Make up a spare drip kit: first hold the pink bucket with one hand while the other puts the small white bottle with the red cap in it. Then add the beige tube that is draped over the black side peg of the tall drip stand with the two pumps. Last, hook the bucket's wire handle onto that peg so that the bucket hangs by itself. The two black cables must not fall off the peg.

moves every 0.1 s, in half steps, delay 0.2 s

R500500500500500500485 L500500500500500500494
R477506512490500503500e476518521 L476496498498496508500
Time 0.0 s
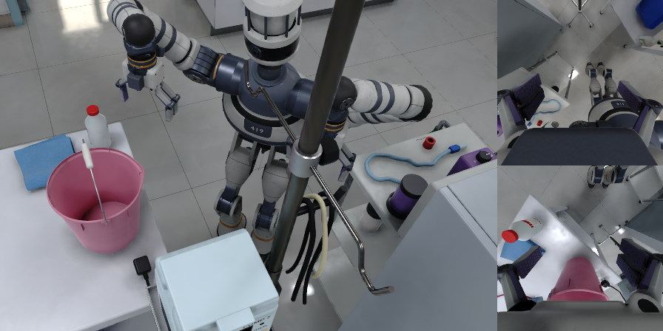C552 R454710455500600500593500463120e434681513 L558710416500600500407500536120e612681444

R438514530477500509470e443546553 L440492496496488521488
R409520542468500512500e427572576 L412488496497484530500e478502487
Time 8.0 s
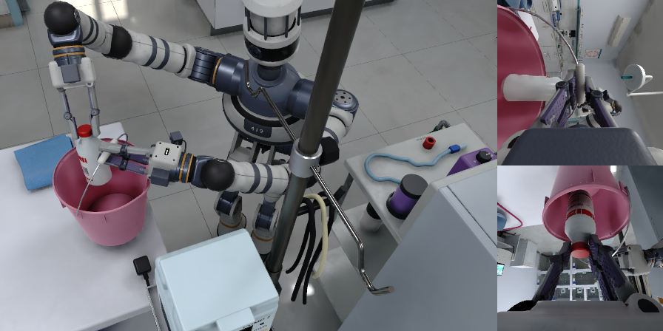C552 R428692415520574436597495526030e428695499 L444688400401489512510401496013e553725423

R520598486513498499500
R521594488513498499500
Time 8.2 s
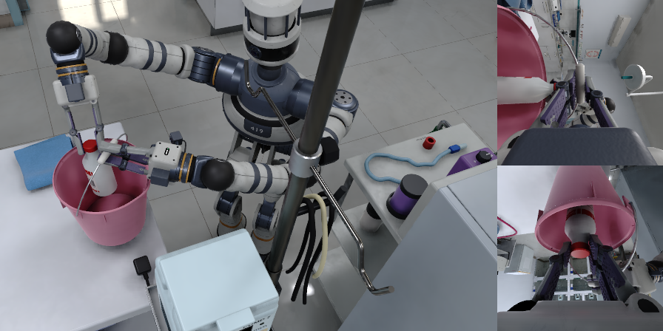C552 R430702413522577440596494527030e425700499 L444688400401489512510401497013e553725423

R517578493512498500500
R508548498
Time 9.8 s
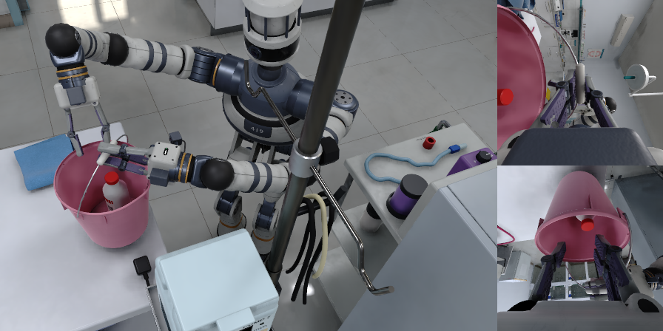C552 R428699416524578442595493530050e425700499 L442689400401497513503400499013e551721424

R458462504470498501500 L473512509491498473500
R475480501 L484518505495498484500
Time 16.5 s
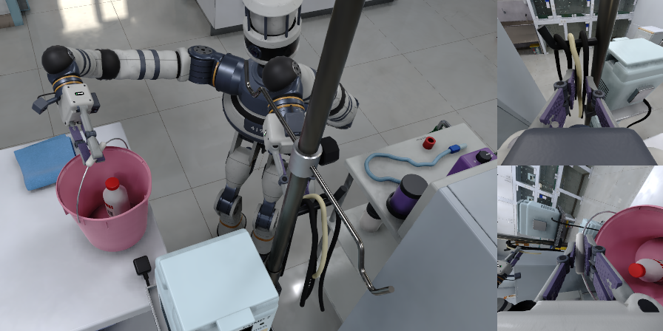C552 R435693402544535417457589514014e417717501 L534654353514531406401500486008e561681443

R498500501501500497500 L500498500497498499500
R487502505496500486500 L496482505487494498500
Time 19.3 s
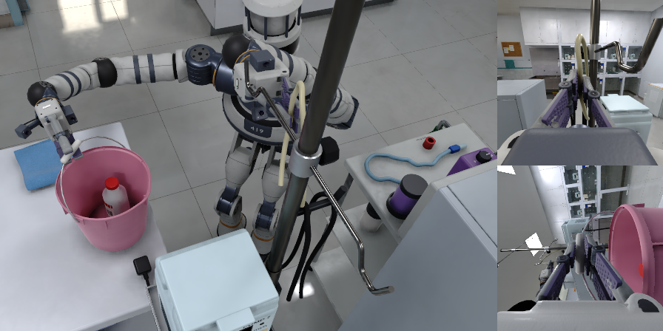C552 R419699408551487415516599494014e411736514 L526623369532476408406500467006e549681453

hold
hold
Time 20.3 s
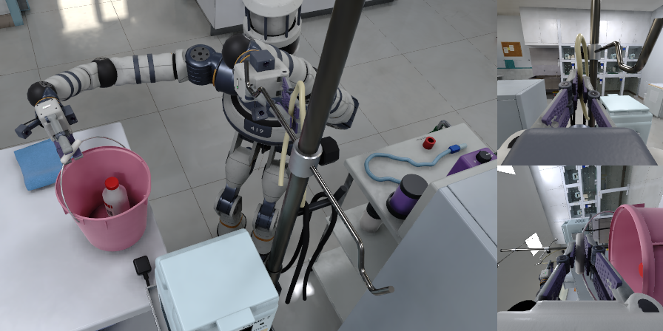C552 R419699408551487415516599494014e411736514 L526623369532476408406500467006e549681453

hold
hold
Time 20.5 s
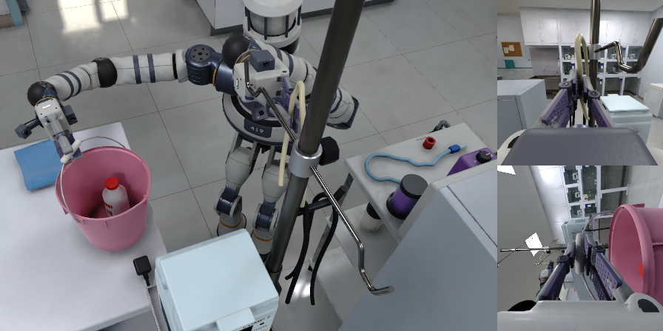C552 R419699408551487415516599494014e411736514 L526623369532476408406500467006e549681453

hold
hold
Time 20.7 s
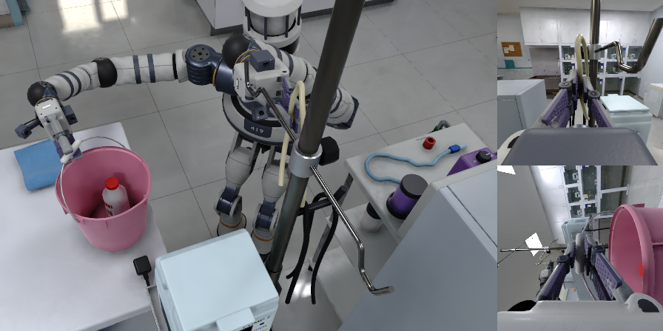C552 R419699408551487415516599494014e411736514 L526623369532476408406500467006e549681453

hold
hold
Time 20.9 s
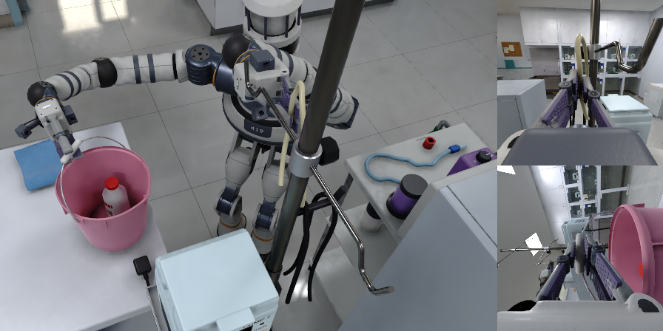C552 R419699408551487415516599494014e411736514 L526623369532476408406500467006e549681453

L490498529502506499500e550468503
L479496559505514497500e579448511
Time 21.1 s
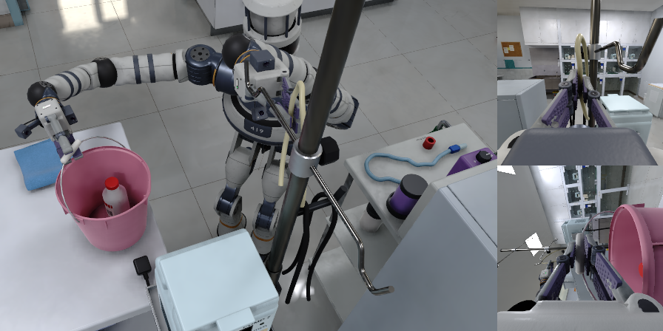C552 R419699408551487415516599494014e411736514 L526623369532476408406500467006e549681453

L476492584509520495500e577448524
L468500584513522495500e552468525
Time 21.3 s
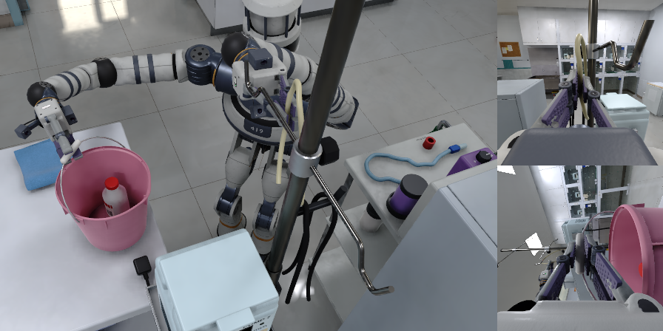C552 R419699408551487415516599494014e411736514 L524623375528477407404502471006e558675454

L458508586513524495500e537480515
L449520575514528492500e528488504
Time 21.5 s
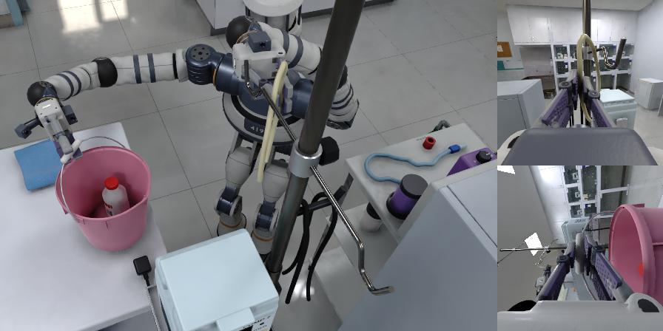C552 R419699408551487415516599494014e411736514 L521623384520480404402505479006e563671456

L439534555514528492500e515500494
L427552534515530491500e499510479
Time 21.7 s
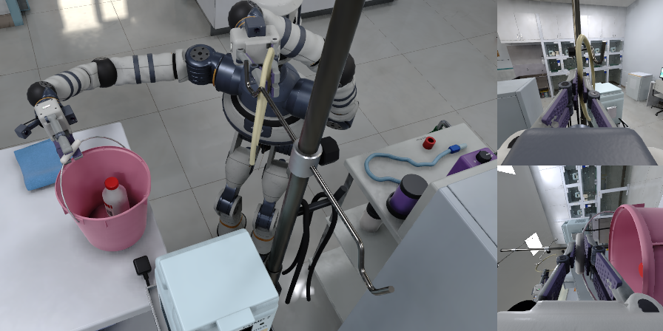C552 R419699408551487415516599494014e411736514 L517624391512483402401507486006e565670457

L418564518517532493500e494516474
L416570511517532493500e493518472
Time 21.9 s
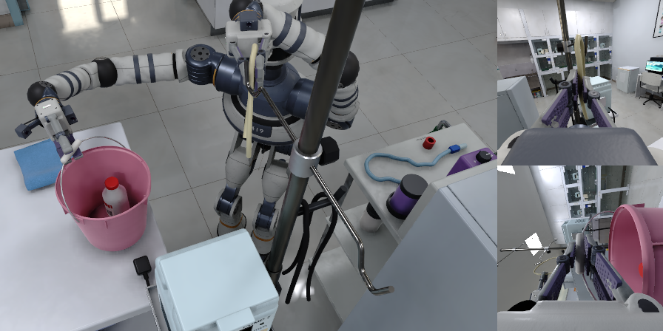C552 R419699408551487415516599494014e411736514 L511628396502487401401511497006e567670457

L415574509515532491500
L413574510515534491500
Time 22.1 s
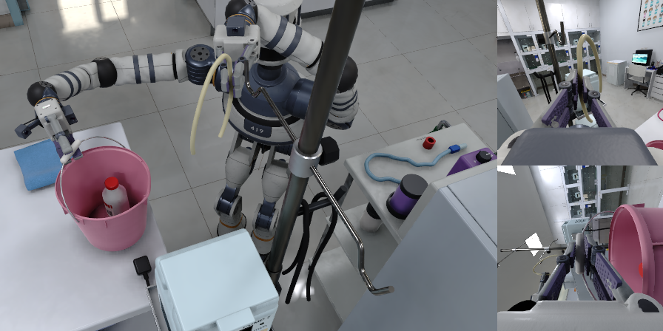C552 R419699408550487415516598494014e411736514 L500636398487495401402514512006e566672452

L412576508515534491500
L413574510517534493500
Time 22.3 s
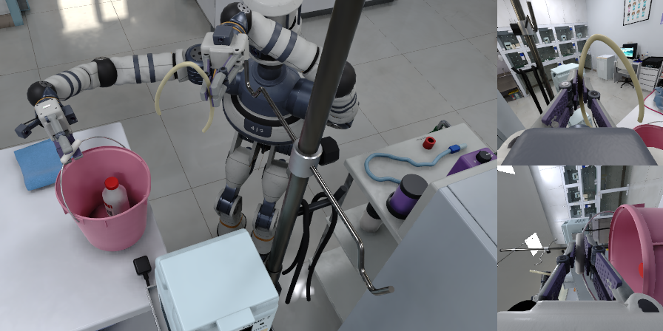C552 R419699408551487415516599494014e411736514 L493642399479499402403516520006e566673451

L415574509517534493500e479528473
L413574510515534491500e474534471
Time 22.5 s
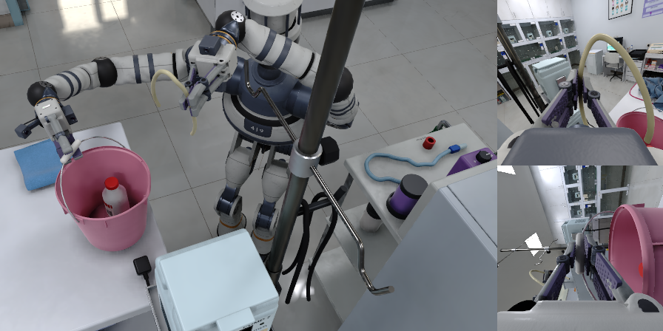C552 R419699408551487415516599494014e411736514 L484650400468504405407517532006e564675449

L413576510515534491500e471534475
L414572512515534491500e471534478
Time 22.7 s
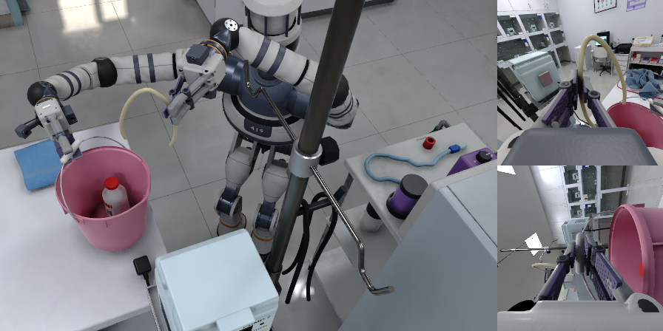C552 R419699408550487415516599494014e411736514 L475657401457511410412518544006e562678447

L414576512515534491500e469536479
L420576510515530491500
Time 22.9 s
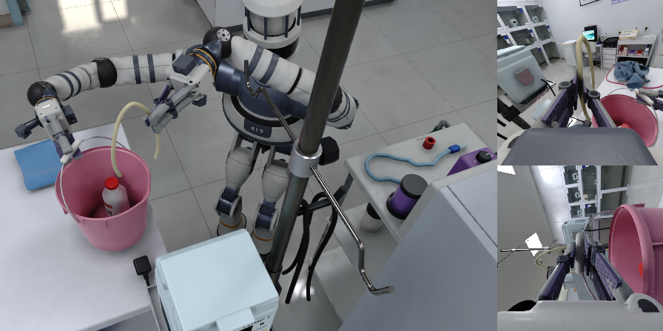C552 R419699408550487415516598494014e411736514 L464667402445519418420518558006e557683443

L431586509515528491500
L449592505514522489500
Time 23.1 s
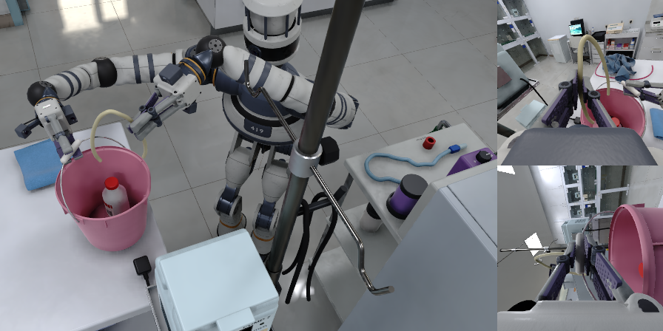C552 R419699408551487415516599494014e411736514 L458672403439524424426517565006e555685442

L465600500514516489500
L477604497515512486500
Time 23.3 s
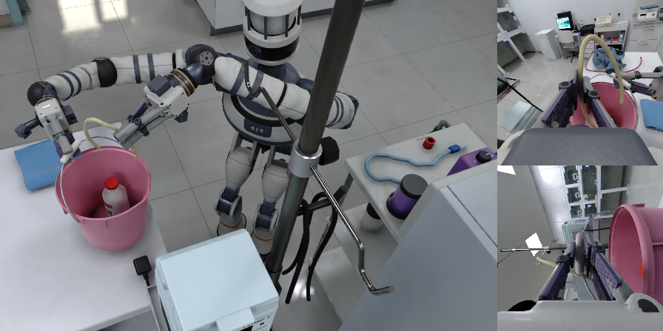C552 R419699408550487415516599494014e411736514 L450684404433531433434516573006e552690440

L485602495517510485500
L489594493518508483500e486540480
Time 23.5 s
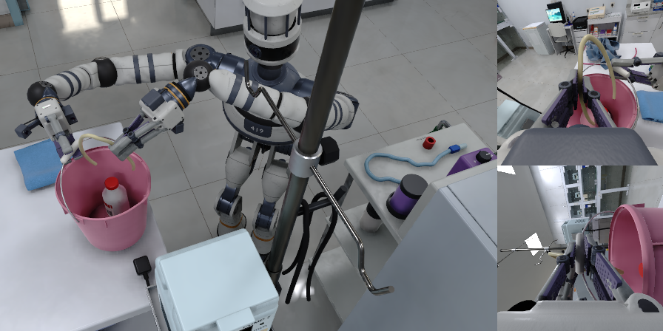C552 R419699408550487415516599494014e411736514 L447695404432538437438515577006e551693437

L488588491521506481500
L486584492524506481500
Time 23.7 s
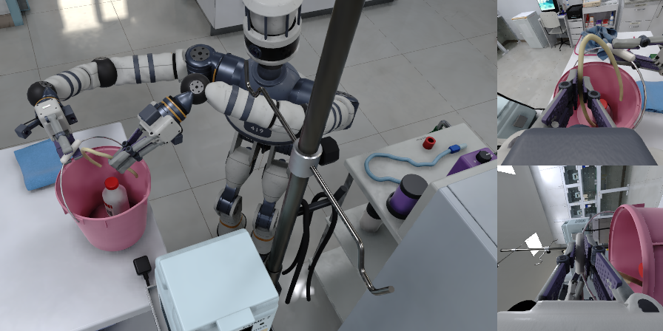C552 R419699408550487415516599494014e411736514 L446702403432543441440514579006e551695436

L487568494520506483517
L493542497513504490500
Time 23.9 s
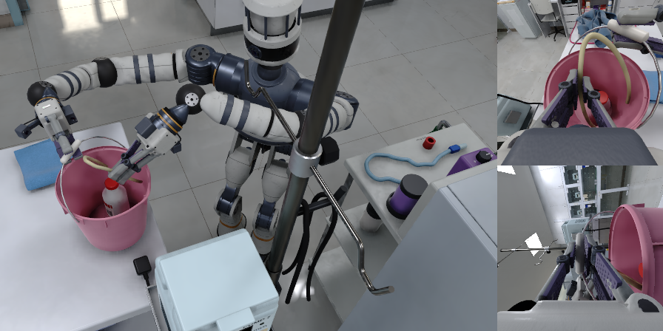C552 R419699408550487415516599494014e411736514 L445711402434552446443512581006e548700435

hold
L502500499
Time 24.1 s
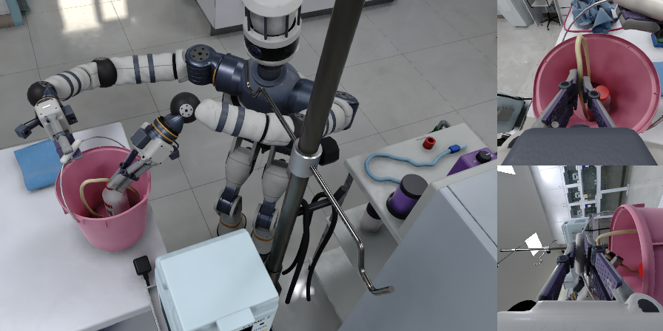C552 R419699408550487415516599494014e411736514 L444718402436560451445509583006e546702435

hold
hold
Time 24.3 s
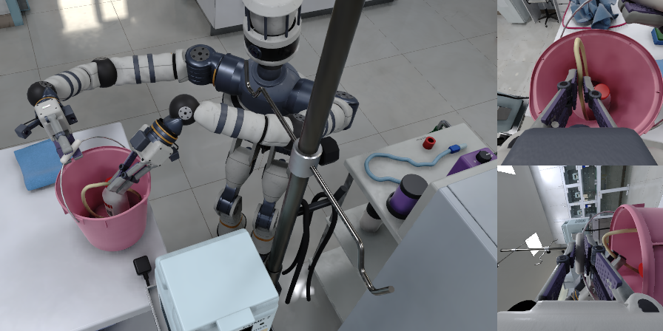C552 R419699408551487415516599494014e411736514 L444719402436560452446509583016e545703435

hold
hold
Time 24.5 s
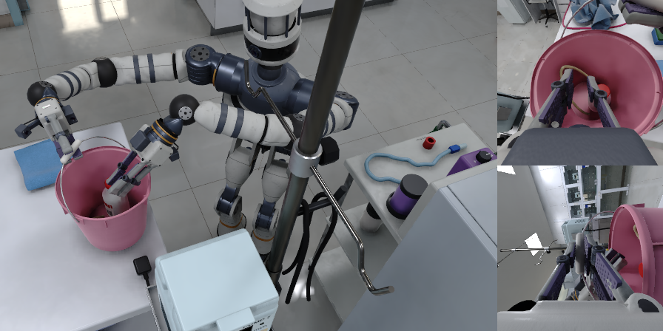C552 R419699408551487415516599494014e411736514 L444719401436560452445509583024e545703435

R514492496504500514500 L508478509488508507500
R524484493510500529500 L517458518476516514503e553492468
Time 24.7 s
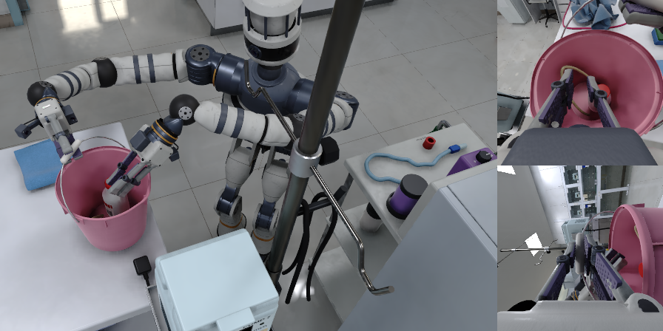C552 R419699408551487415516599494014e411736514 L444719401436560452445509583023e545703435

R533480490511500535500 L525446522472520519500
R532484488510500533500 L524450521473522518504
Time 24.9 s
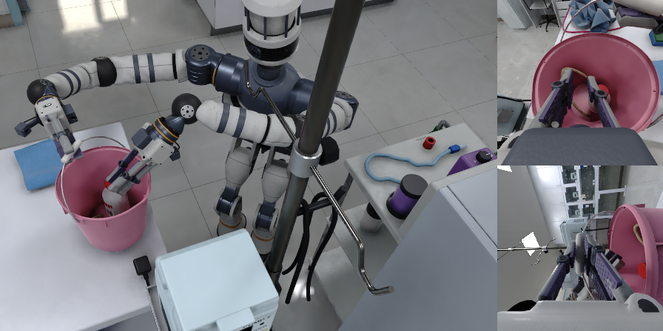C552 R421698407552495414506600498014e412732512 L445714403431553450449514585024e550702432

R531486489510500533500 L520448523471522517500
R531488489510500533500 L520448523472522516500
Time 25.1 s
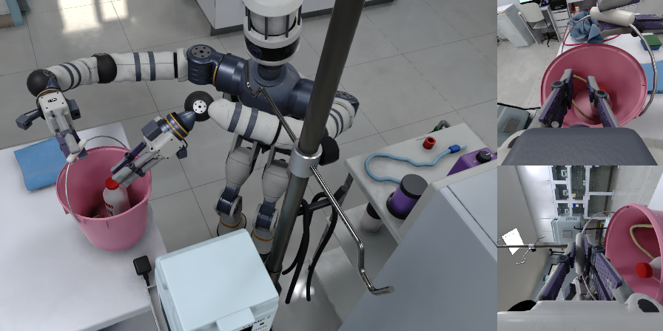C552 R424696406552503415496600502014e412730511 L447710405426545451453517587026e553701430

R532490488510500533500 L521448524473522518500
R534492487510500533500 L523448523472522519500
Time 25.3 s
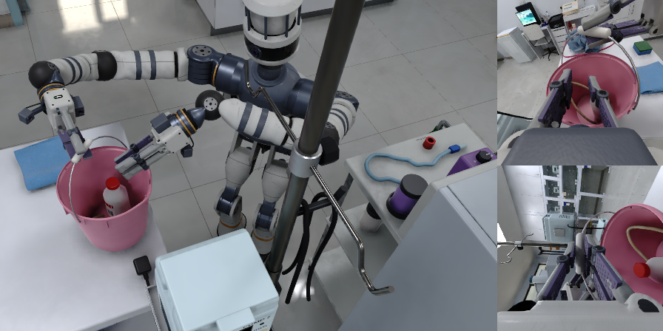C552 R427695405551514415483598506014e413725509 L449705407420536452458524588028e560700428

R534496487509500532500 L522450522472522519500e546514480
R531498489508500530526 L518452519467522515503
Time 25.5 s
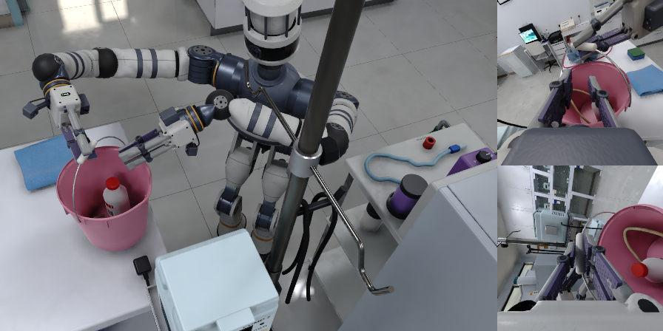C552 R430693404548524416471595510014e414720507 L452699410414526456464530588027e565700426

R521500492507500519500 L512468512442520492500
L505488504413516470500
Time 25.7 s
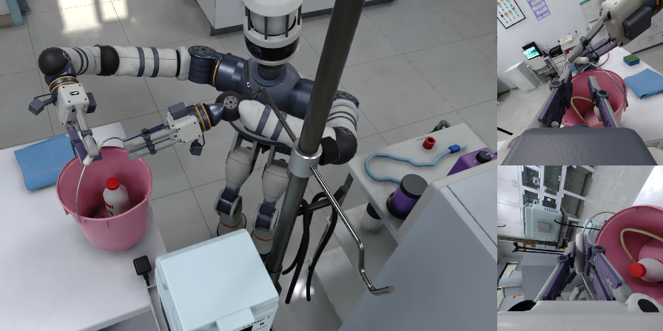C552 R434693403544535417457589515014e417714503 L455693413409513462469540586027e572701423

L499498503397514459500
L498500501394512458500
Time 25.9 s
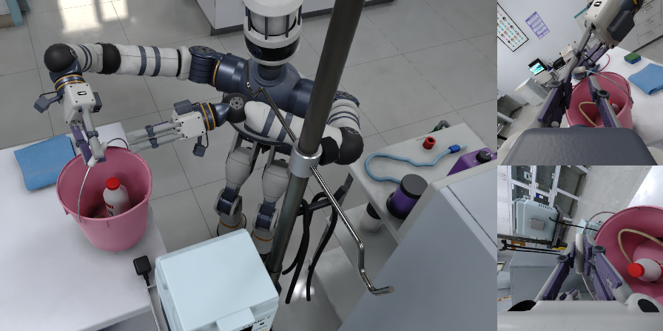C552 R436693402542538418454587517020e417713503 L455692413408511463476559577031e573700424

L502498499394512458500
R497496507 L499500498402510460511
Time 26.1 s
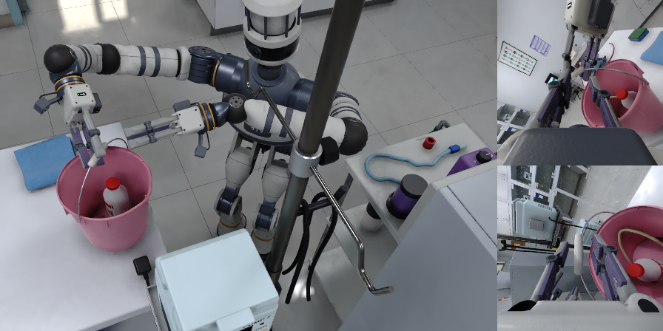C552 R435693402543537418455588516040e417713503 L455692414407510464490586550030e575695427

R481484535 L484502493438506474500
R464468568500500500515 L471504490475502489500
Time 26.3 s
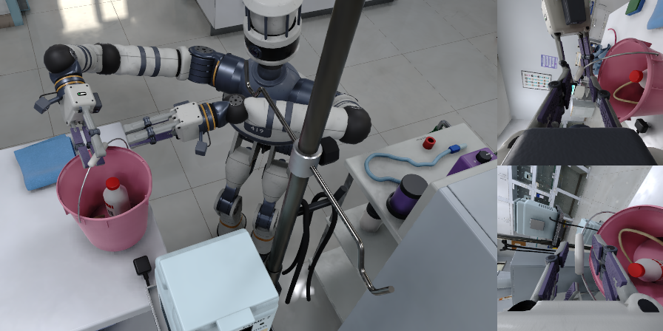C552 R435693402543537417455588516040e417713503 L455691413407510464505599515034e576689430

R453462586 L476504491496500498500
R454462588500498500530
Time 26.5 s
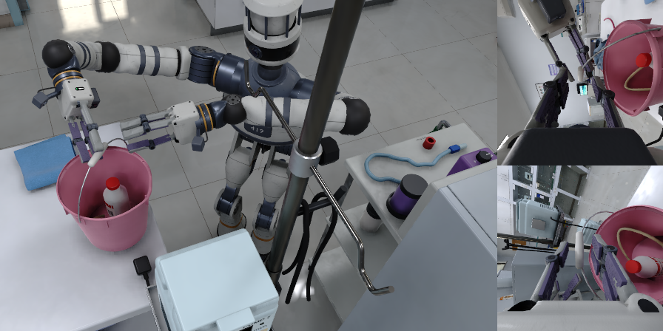C552 R432690409542537417455588516040e416713507 L452692412407510464513599495042e573685434

R456460587 L500500500
R457462581
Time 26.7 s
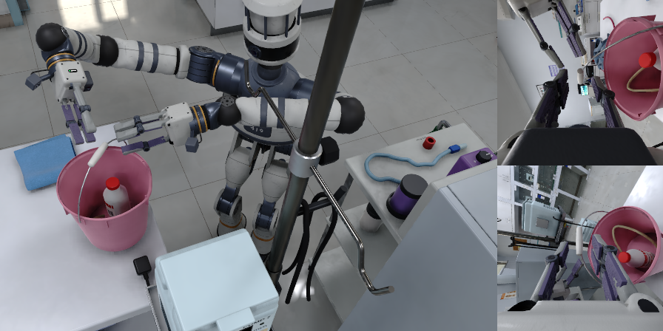C552 R428687416542537417455588516043e415712510 L451692412407511464513599495042e572685434

R471476552
R489492521
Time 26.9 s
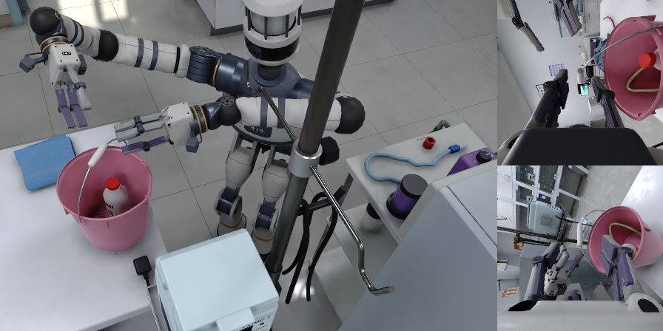C552 R424683425543536417455588515070e414712515 L451692412407510464513599495042e572685434

hold
hold
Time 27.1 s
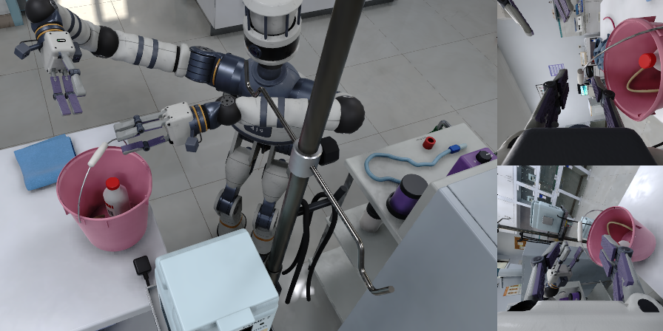C552 R421681430543536417455588515070e414711518 L451692412407511464513599495042e572685434

L475502489500500500497
L450506478500500500495
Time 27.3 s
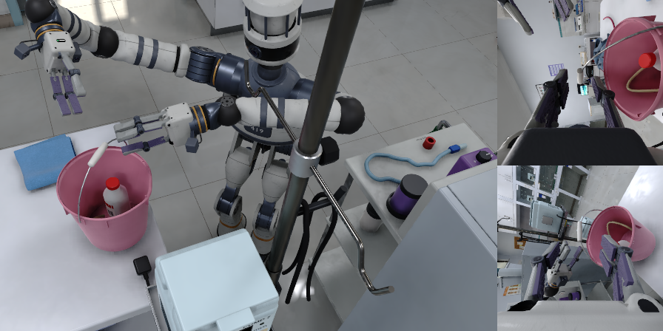C552 R421681429543537418455588515070e414711518 L451692412407511464513599496042e572685434

L436512471
L443510474
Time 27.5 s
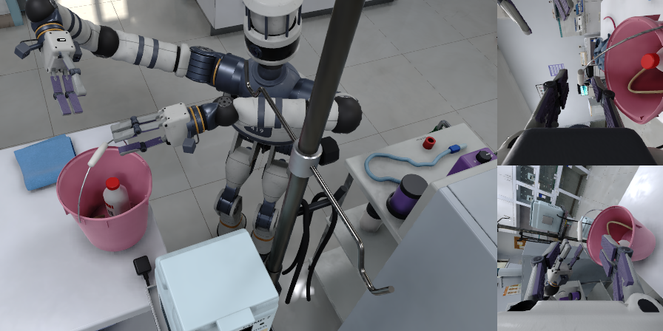C552 R421681430543537418455588515070e414711518 L448692410407511464513599496042e570686435

L465504484
hold
